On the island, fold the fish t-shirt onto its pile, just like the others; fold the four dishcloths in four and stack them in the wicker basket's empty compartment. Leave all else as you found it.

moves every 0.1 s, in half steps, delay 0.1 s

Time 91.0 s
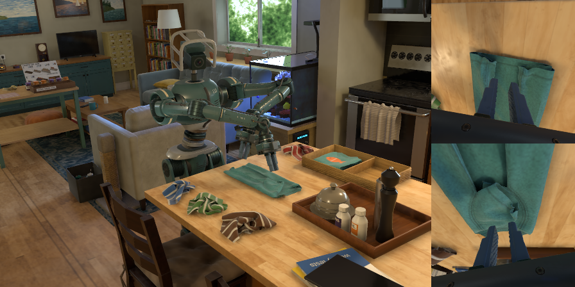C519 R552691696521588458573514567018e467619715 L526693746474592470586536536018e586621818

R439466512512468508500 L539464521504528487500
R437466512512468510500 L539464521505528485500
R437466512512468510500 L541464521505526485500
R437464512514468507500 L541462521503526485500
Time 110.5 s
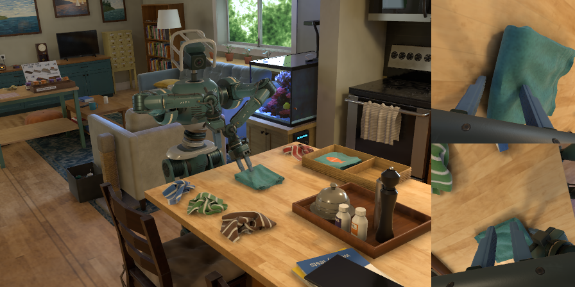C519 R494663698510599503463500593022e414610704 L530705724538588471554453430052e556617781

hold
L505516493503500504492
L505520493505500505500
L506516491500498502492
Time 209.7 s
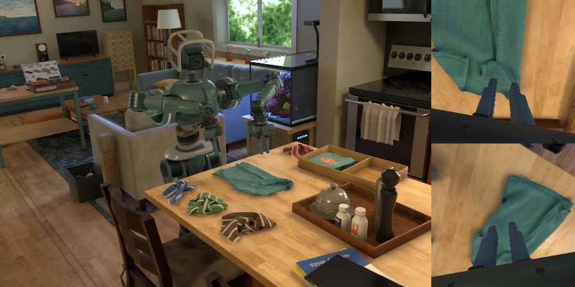C519 R490676715517599501523495597018e408607704 L549675716510597477594498533020e569611798

R475478466491482508500 L505478526
L502494508500498502500
R502500498
R502500500
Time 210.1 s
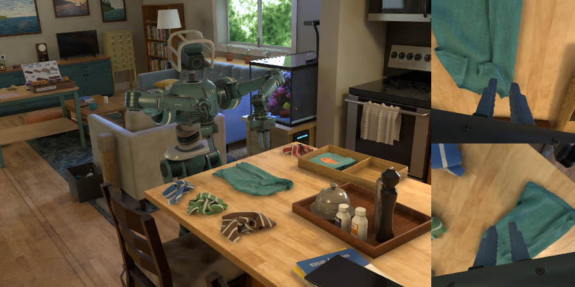C519 R487673711514599498515500599018e406606705 L550673720508597477593500536020e570608801

hold
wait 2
L500500498
hold
hold
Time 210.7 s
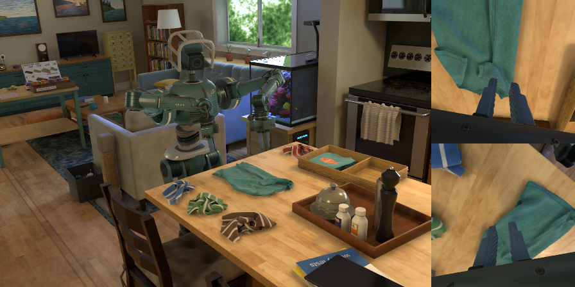C519 R487673711514599498515500599018e406606705 L549673719508597478593500536020e570608801

hold
R523508483494490501514 L473508520500494500512
R547518468488480502500 L447514541500488500500
R556522463487478505500 L438516547500486500500
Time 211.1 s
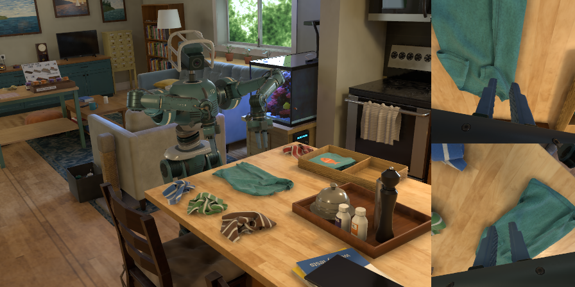C519 R492675708513599495508504600027e411607704 L544674724510597478592500540030e570607802

R554520463486478503500e560500496 L440518546500486500500e490480500
R554518463488478502500 L438518547500488500500e487478496
R552518465488478502500 L438516547500488502500e486484493
R554520465486478503500 L440516546500486502500
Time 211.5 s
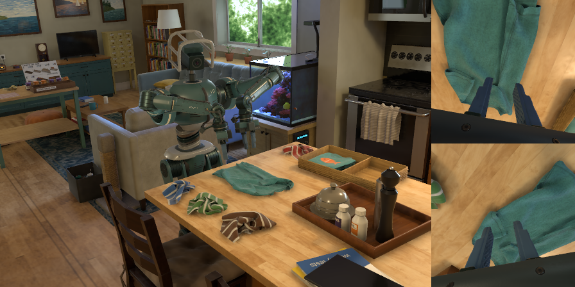C519 R504679699512599488491514599032e424607703 L530678734512597479587500549032e568603801

R552522465488480502500 L439518541502488500500
R538524476492488502500 L438524518502492500500
R522528489 L438532496502494500500
R515528495 L440534485502496498500
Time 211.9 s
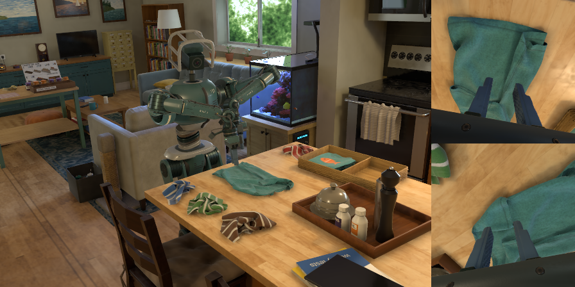C519 R513685694512598483481519596032e434611703 L517683738514597481583499556032e561603794

R514528497 L442534483504496497500e447512447
R516530497 L442534483e446514452
R516530497 L440536485502498500500
R516528497 L442534485502496498500
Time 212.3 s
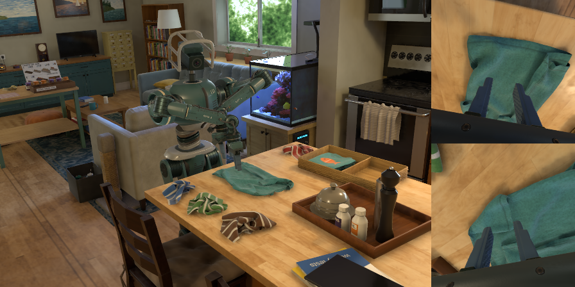C519 R516691693512598483481519596032e438615703 L504691734517597483582496558032e550607783

R516528497 L442534485502496498500
R515528495e519512502 L442534485502496498500
R514526497e517510503 L446530486502498498500
R510516498e511508502 L466518492
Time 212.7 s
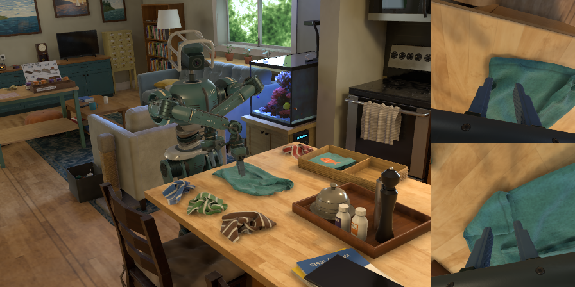C519 R519697693512598483481519596032e442618704 L491698731520597485580493560032e537612774

L489506498500500500500
hold
hold
hold
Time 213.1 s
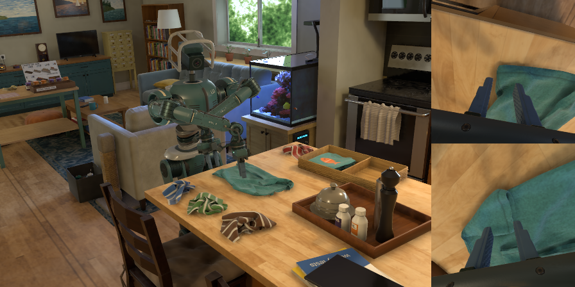C519 R520698693512598483481519596032e443619704 L490699731520597485580493560032e536613774

hold
R502512502 L502514500
R505526503 L502526500
R505532505 L502532500
R505530505 L502532500
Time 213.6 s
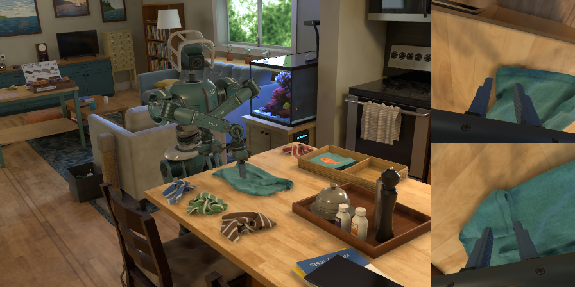C519 R520702693512598483481519596032e444621704 L490703730520597485580493560032e536616773

R505530503 L502530500
R507526503 L502528500e509534496
R505518503 L500518500e512530498
hold
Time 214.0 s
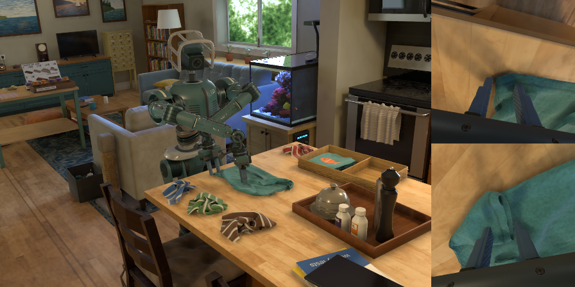C519 R521708694512598483481519596032e446624704 L491709730520597485580493560032e537621772

hold
hold
R498500500500500500493 L502504502500498500493
R498500502 L505504503
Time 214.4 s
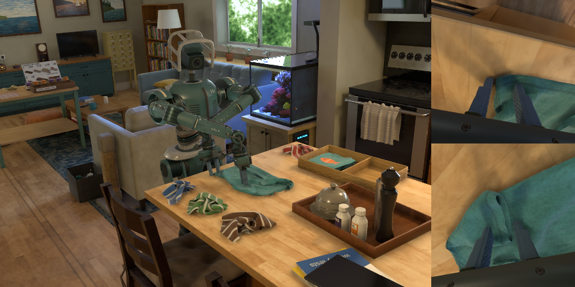C519 R521708694512598483481519596032e446624704 L491709731520597484580494560032e537622772

R499500504 L507504505
R501500504500500500493 L507504503500500500493
R501500504 L507504503
R499500504500500500493 L505504503500500500493
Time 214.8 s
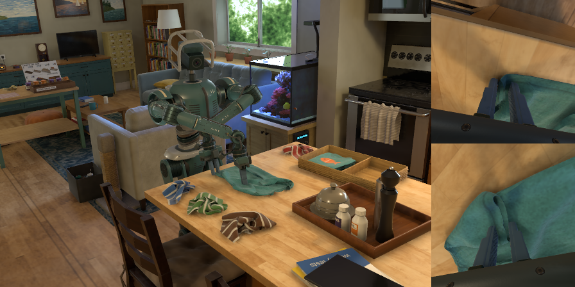C519 R521708695512598483481519596018e446624704 L492709731520597484579493560018e538621772

hold
R500500500500500500496 L500506500500500502496
hold
R502500500500500500497 L500506500502500500497
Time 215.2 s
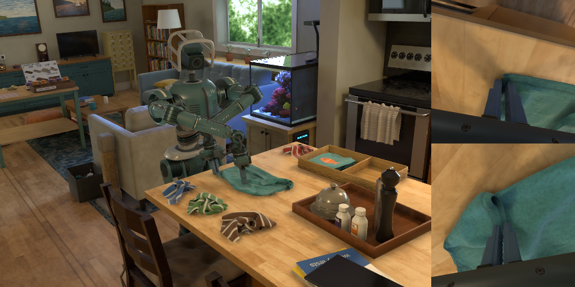C519 R521708696512598483481520596004e446624704 L492709731520597485579494560007e538621773

hold
hold
R502490502500502500500 L498498500498502502500
R505482503500506500500 L496492503497502505497
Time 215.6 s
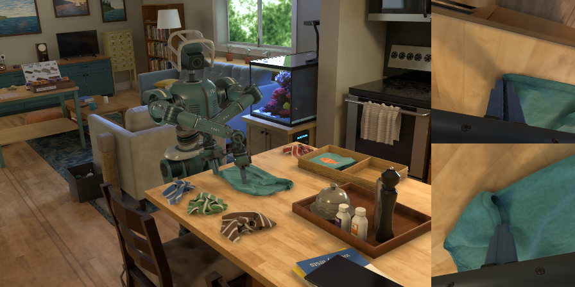C519 R521707696512598482482520596000e446623704 L492709732520597485580493560003e538621773

R507478505500506500500 L498488502495502505500
R509476504498506498500 L498484500495502505500
R507476505498506498500 L498484500497500505504
R505480503500506500500e507482507 L496486503497500505500
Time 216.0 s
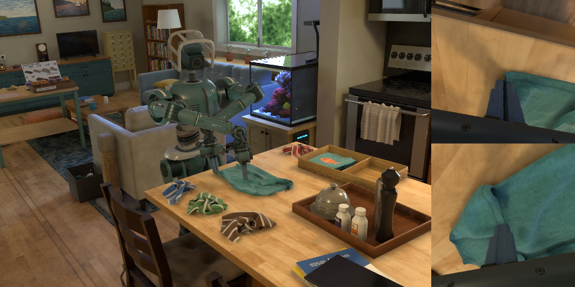C519 R523702697512597481486521597000e447621705 L492706732516597482580498559003e541619774

R504488501e509486506 L498490500
Re502496502 L500496500
R500500500
hold
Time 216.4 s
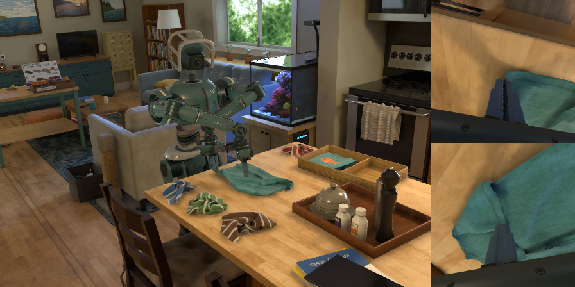C519 R524701697511597481488521597000e448619705 L491704732515597481580500559003e542619775

hold
hold
R493508493505496503532
R487516488511492506500
R485520485516492507500
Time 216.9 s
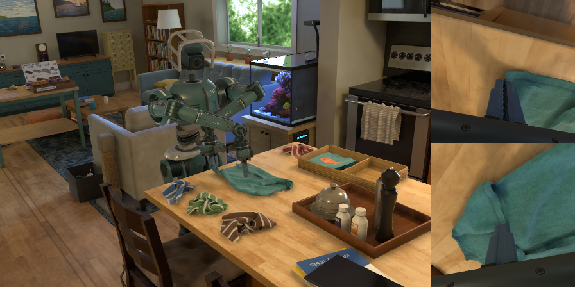C519 R523702696510598484486518597005e447621705 L491705732515597481581500559003e542619775

R485518487516492507500
R490510492
hold
hold
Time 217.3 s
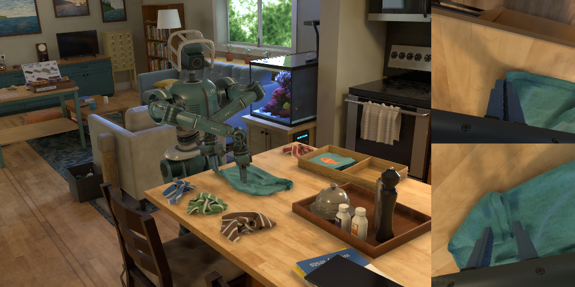C519 R520705693507599492481509598032e446624704 L491705732515597481581500559003e542619775

R500500500500500500500
hold
R500506500
R500512500
R502514500
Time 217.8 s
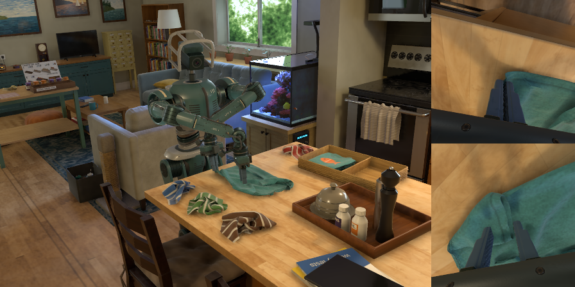C519 R520706694507599492481509598032e446625704 L491705732515597481581500559003e542619775

R502514500
R500514500
R500516500
R502512500
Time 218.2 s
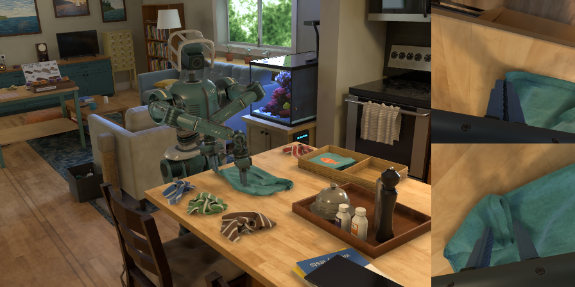C519 R520709693507599492481509598032e447627704 L491705732515597481581500559003e542619775

hold
hold
R500502500
hold
hold
R500502500
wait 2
R498502502500500500493
R499502504
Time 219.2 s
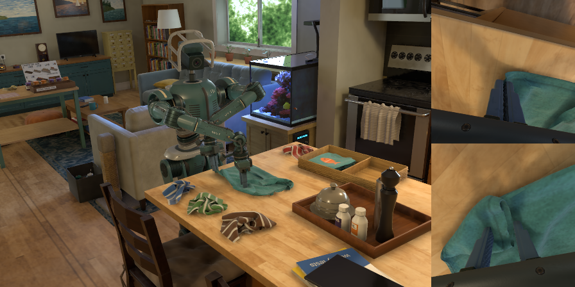C519 R520710694507599492481509598032e447627704 L491705732515597481581500559003e542619775

R497502507
R497502507500500500493
R500502508
R499502506500500500493
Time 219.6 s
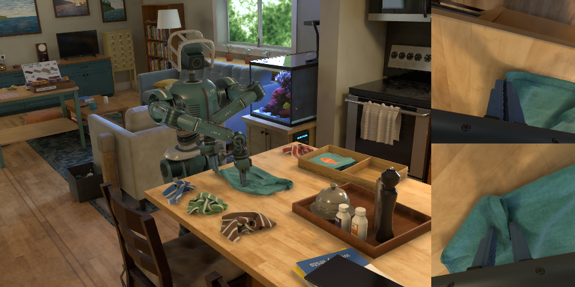C519 R520710695507599492481509598018e447627704 L491705732515597481581500559003e542619775

hold
R500500500500500500496
hold
R500502500500500500497
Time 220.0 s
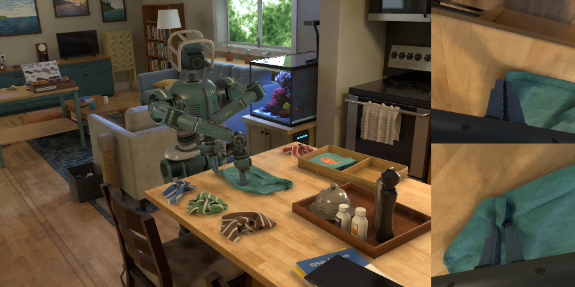C519 R520710696507599492481509598007e447627704 L491705732515597481581500559003e542619775

hold
hold
R504490501498502498500
R509476502493504497497
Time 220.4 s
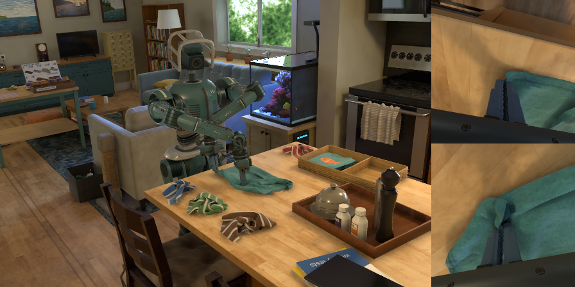C519 R520710696507599492481509598005e447626704 L491705732515597481581500559003e542619775

R511470504493506495504
R511470502493506495500e503472506
R511472502493506495500
R509474502493506495500
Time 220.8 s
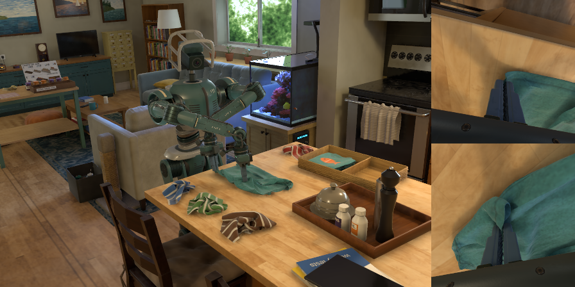C519 R522703696510599486485515598004e447621705 L491705732515597481581500559003e542619775

R506484501
R502494500
hold
hold
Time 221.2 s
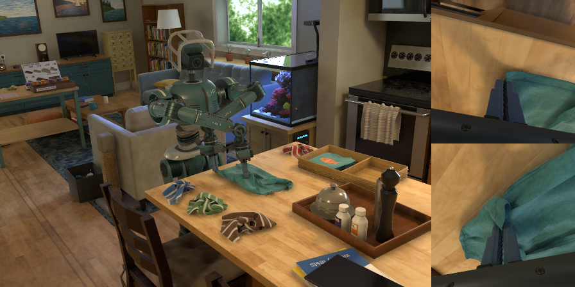C519 R523701696511598484488517598004e447620705 L491705732515597481581500559003e542619775

hold
R495510497502498502500
R489522494505496503500
R487526494507494505500
R487524494507494505500
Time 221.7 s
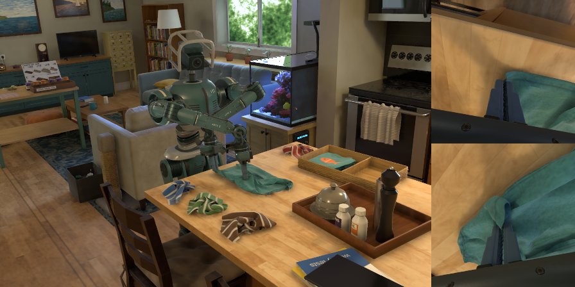C519 R522704696510599487485515598004e446623704 L491705732515597481581500559003e542619775

R489524494507494505500
R489522494507496505500
R491514498
hold
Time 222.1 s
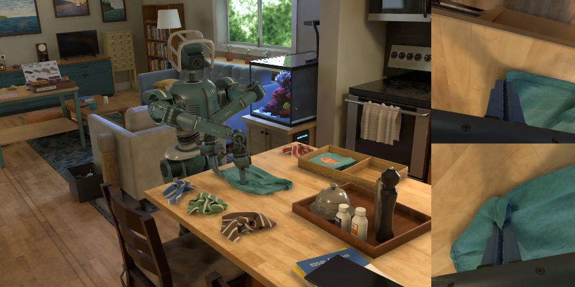C519 R519709695507599492481509598004e446626704 L491705732515597481581500559003e542619775

R500500500500498500500
hold
hold
R500500500500500500530
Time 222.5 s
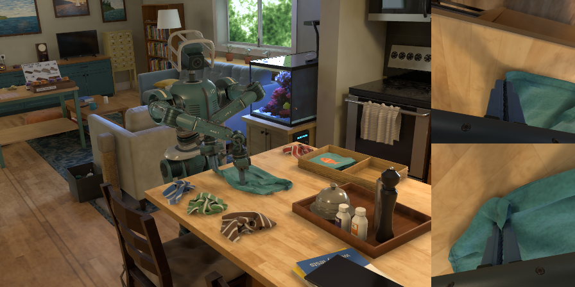C519 R519709695507599492480509598004e446626704 L491705732515597481581500559003e542619775

hold
hold
hold
hold
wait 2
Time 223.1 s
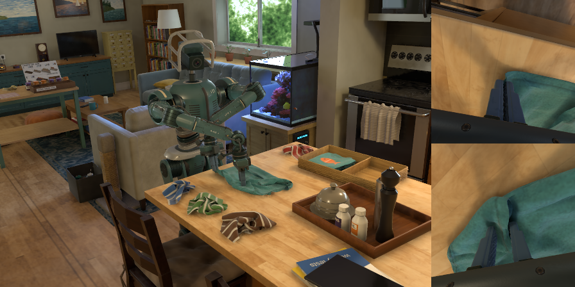C519 R519709695507599492480509598030e446626704 L491705732515597481581500559003e542619775

hold
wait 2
R500496500500500500493
R500494500
hold
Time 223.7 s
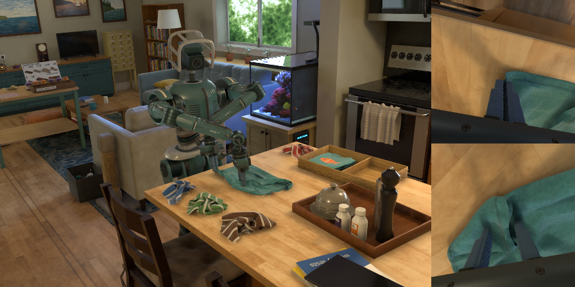C519 R519708695507599492480509598029e445626704 L491705732515597481581500559003e542619775

R500498500500500500493
hold
R500500500500500500493
hold
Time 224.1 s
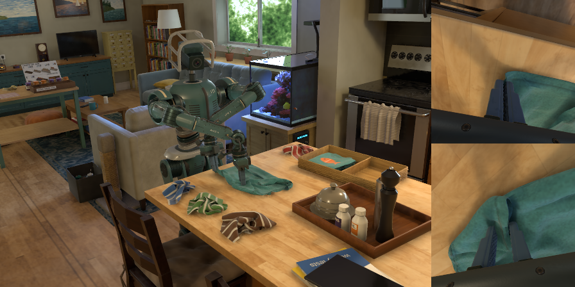C519 R519708695507599492480509598016e445626704 L491705732515597481581500559003e542619775

R500500500500500500495
hold
R500500500500500500497
hold
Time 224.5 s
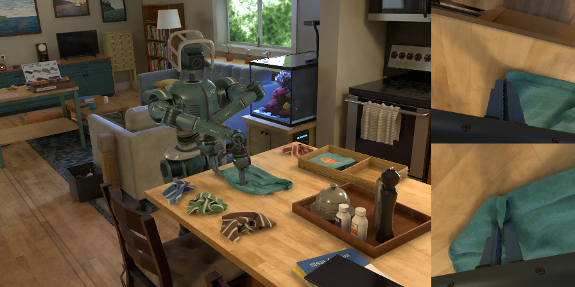C519 R519708695507599492480509598004e445626704 L491705732515597481581500559003e542619775

hold
R504492501500502498500
R509480504497504496497
R511472506493506495500
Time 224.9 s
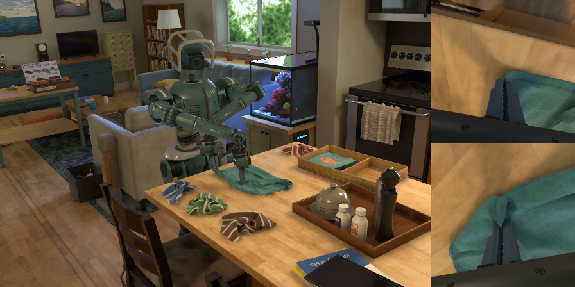C519 R520706695508599491482510598004e445625704 L491705732515597481581500559003e542619775

R512470508493508493500
R509478506497506494504e501478504
R504490501e505488503
R500498500500500500500
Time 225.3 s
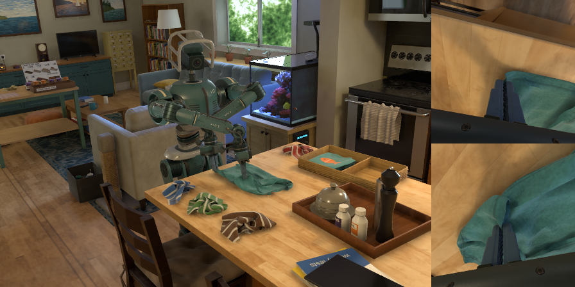C519 R522701696511599488486514598004e445621704 L491705732515597481581500559003e542619775

hold
R500500500
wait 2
R500502498
R496504491500498502500 L494502499502500500500
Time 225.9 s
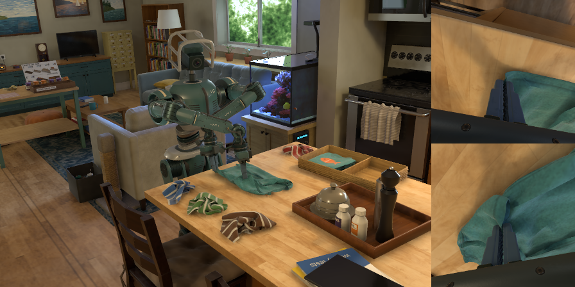C519 R522701696511599488486514598004e445621704 L491705732515597481581500559003e542619775

R491506483503498504500 L487506496502500498500
R490508480503496504500 L485508495502500498500
R489508478502496502500 L485506497503500495500
R490508480502498502500 L485506499503498495500
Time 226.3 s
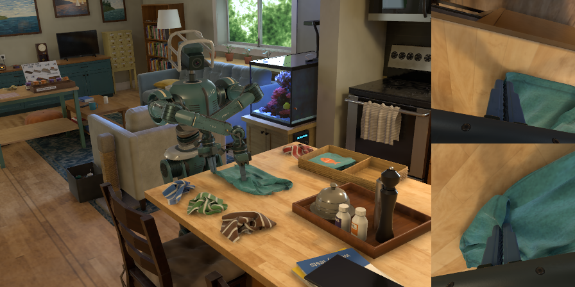C519 R520703692509599490483512598004e444623704 L488706731517597483580497559003e538620773

R490508480503498504500 L485506497
R492508479503496504500 L487506496502498498500
R492508479502496502500 L487506498504500497500
R493506487 L492504500
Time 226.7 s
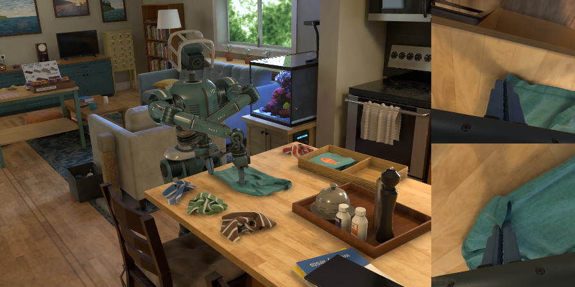C519 R518705687507599492481509598004e444625703 L485707731519597484580494560003e534622771

hold
R502500500500500500500 L498500500500500500500
hold
hold
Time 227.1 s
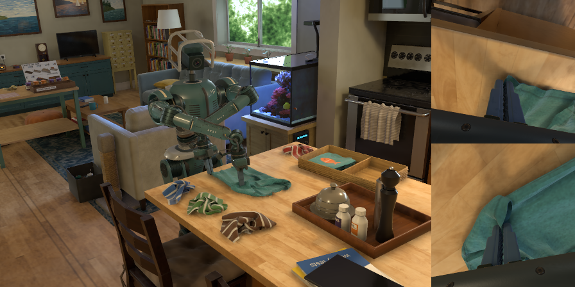C519 R517705687507599492481509598004e444626703 L485707731520597485580493560003e533622771

R500498500500500500526 L500500500500500500523
hold
R500500500
L500500500
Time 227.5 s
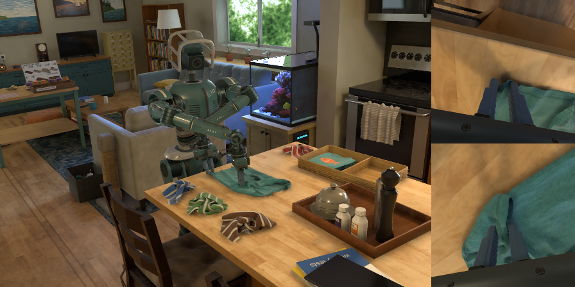C519 R517705687507599492481509598027e444625703 L485707731520597485580493560026e533622771

hold
hold
R500482500 L500482500
R500462498 L500466498e503476506
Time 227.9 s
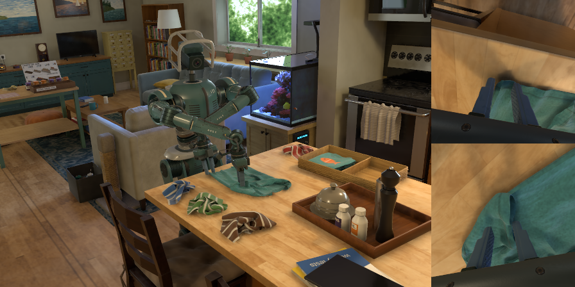C519 R517704687507599492481509598030e443625703 L485706731520597485580493560026e533621771

R498454498 L500460498e501472506
R496456501 L506458501500502500500
R495454497502494502500 L538452507502514502500
R493452493504488501500e490476502 L572448514502526502500
